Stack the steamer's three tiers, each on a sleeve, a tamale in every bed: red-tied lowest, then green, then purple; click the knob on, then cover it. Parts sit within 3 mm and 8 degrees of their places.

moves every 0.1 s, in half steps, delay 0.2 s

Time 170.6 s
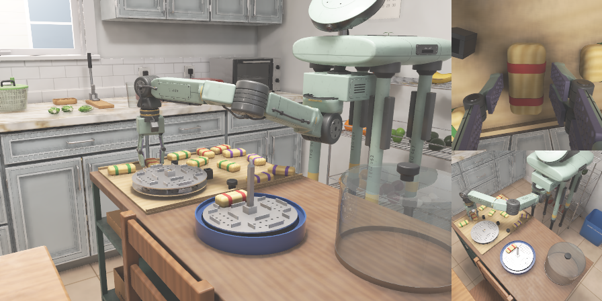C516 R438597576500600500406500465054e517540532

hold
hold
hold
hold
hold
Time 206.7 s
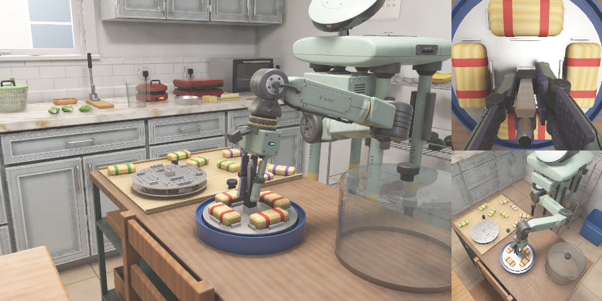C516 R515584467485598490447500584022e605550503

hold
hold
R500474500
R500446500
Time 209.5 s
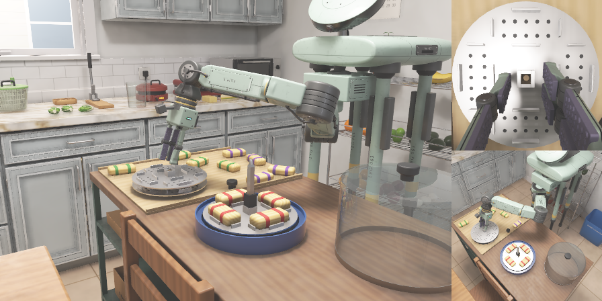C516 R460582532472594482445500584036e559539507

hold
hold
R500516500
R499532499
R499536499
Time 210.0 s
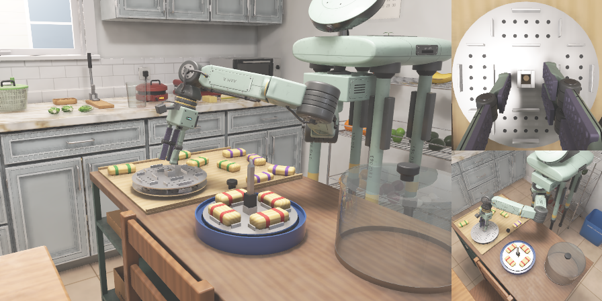C516 R460582532472594482445500584036e559539507

R500530500
R501518501
R500506500
hold
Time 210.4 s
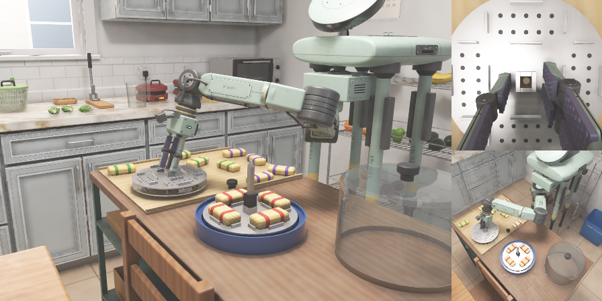C516 R460588531472594482445500584036e559542505

R500500500500500500478
hold
hold
hold
hold
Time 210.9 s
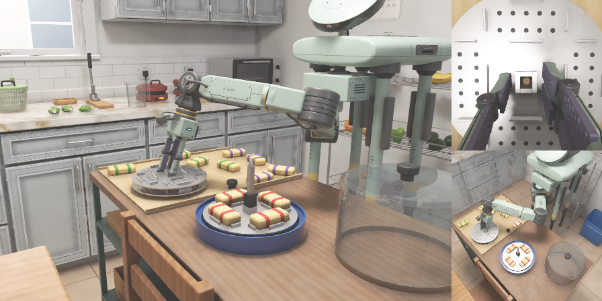C516 R460589531472594482445500584032e559542505

hold
hold
hold
hold
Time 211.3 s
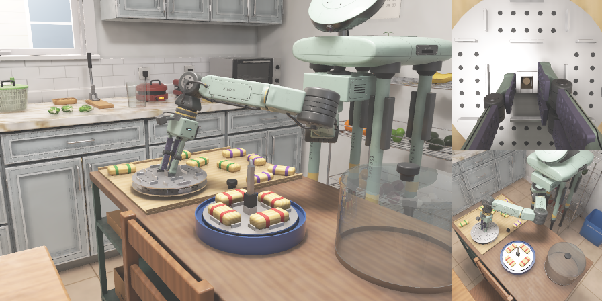C516 R460589531472594482445500584024e559542505

hold
R500472500
R503444497
R513418484
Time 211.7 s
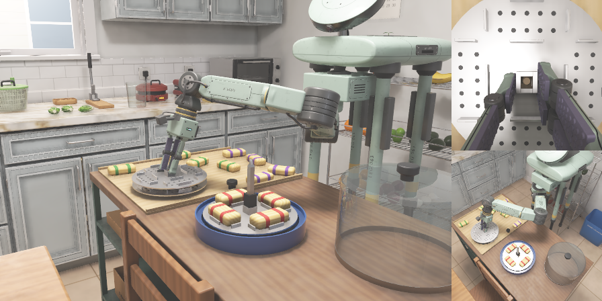C516 R460589531472594482445500584024e559542505

R527408470
R546422447
R560446430
R567460420e569506487
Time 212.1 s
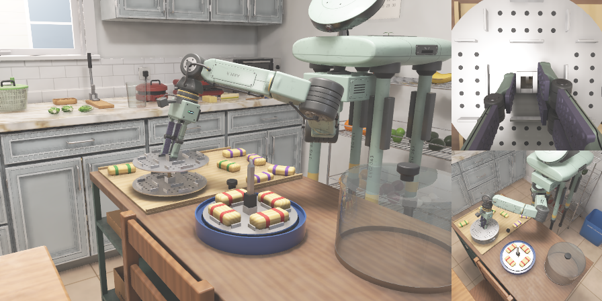C516 R463574528472594483445499584024e562536507

R569462419
R571462419499500499500
R571462419
R570462420
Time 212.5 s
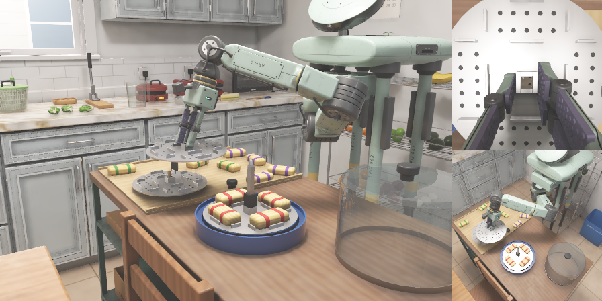C516 R477564512472594483445499584024e577536504

R567462420
R567462420
R569460419
R571460419
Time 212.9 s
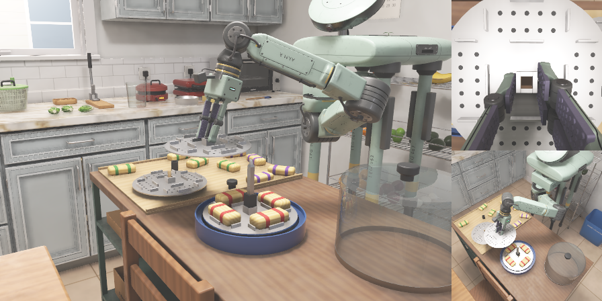C516 R492556495472595482446500584024e591537505

R569464422500500500500
R564484426
R559506432
R538530456
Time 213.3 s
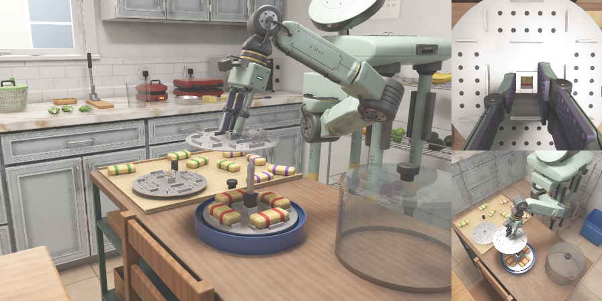C516 R507549477472595483446499584024e599537506

R515542481e518534493
R503530497
R500508500
hold
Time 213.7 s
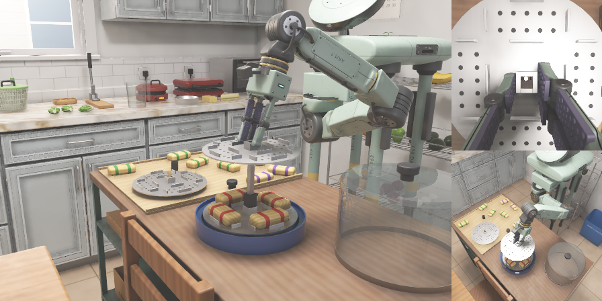C516 R515554467472595483446500584024e605542505

hold
R499506501
R500514503
R501518501
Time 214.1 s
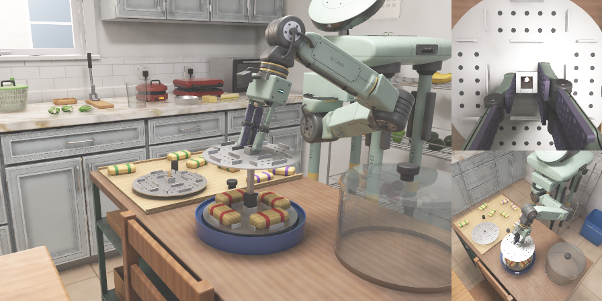C516 R515555467473595483446500584024e605543505

R501520501500502500500
R500522500
R500524500
R500534500
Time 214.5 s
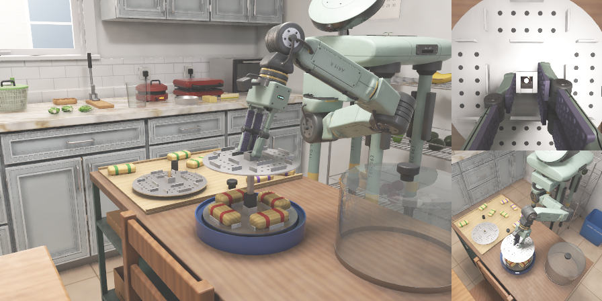C516 R515559467473595483446500584024e606545505

R501550501
R500558500
R500556500
R501542501
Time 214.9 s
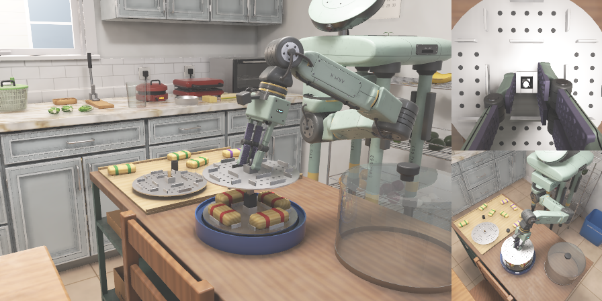C516 R515568467473595482446500584024e609550504

R501526501
hold
R500502500500500500512
hold
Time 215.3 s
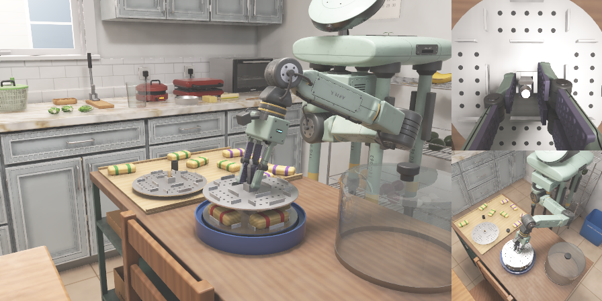C516 R515577467473595483446500584024e611555504

hold
R500500500
hold
hold
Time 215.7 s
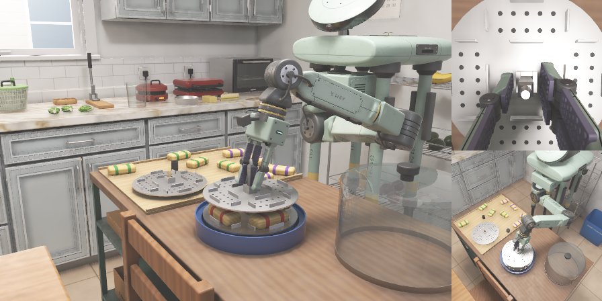C516 R515578467473595483446500584030e611555504

hold
hold
R500476500
R500448500
R500422503
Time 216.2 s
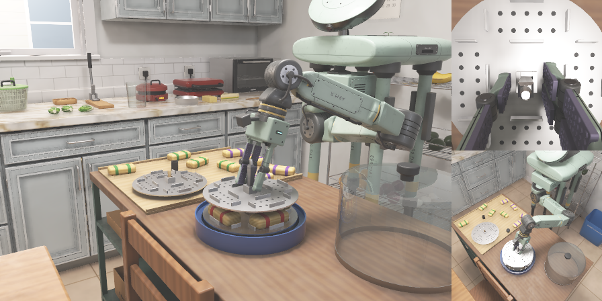C516 R515577467473595483446500584036e611555504

R497410509500498500500
R490414530501496499500
R482424552501494496518
R475462574503494494500
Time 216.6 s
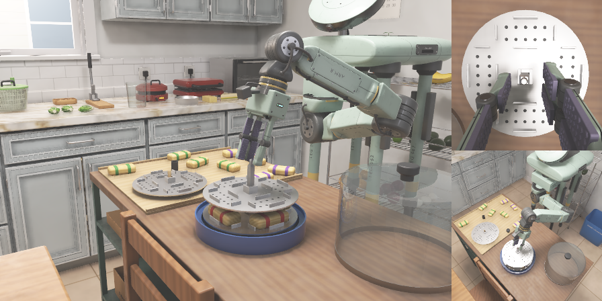C516 R515560469473595482446500584036e608547505

R467496591506492494500
R467522594507490493500
R467532596506490491500e475494497
R467534596504492493500
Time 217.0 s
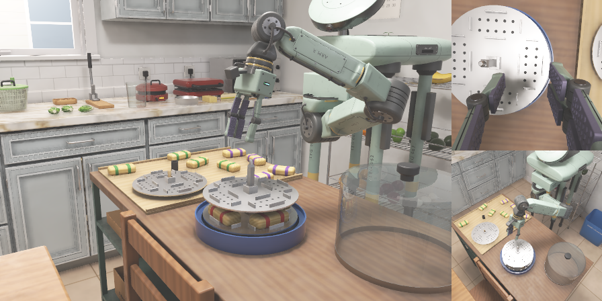C516 R509554486477596484441500581053e603538506

R467534594506492494500
R468534595507492496500
R468534595507492496500
R468536595507490493500
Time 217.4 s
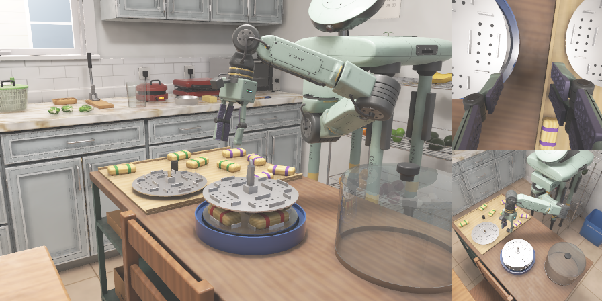C516 R502561506484598485436501577054e596535506

R468536595507490493500
R467534596507492496500
R468532595507492496500e436494502
R467534594507492496500e421516495
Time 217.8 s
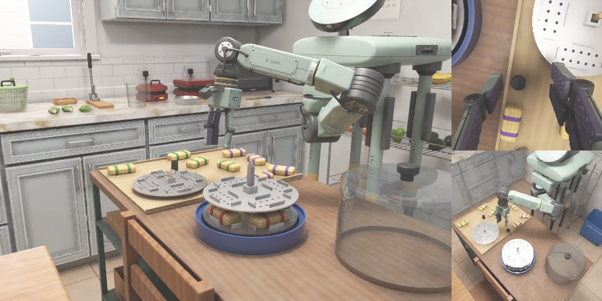C516 R495569527489599489430501572054e586532507

R467534594507492496500e417518499
R468534595507492496500e421506509
R468534598507490496500e421498518
R467534596507490496500e410520515
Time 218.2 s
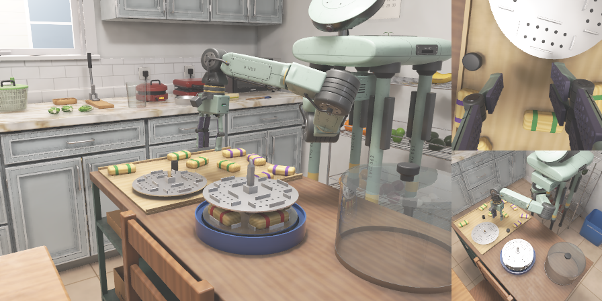C516 R488576547493599492426500567054e571533507

R465536595507492496500e407526518
R467536596507492496500e413516526
R471530589507492496500
R475526574506492497500
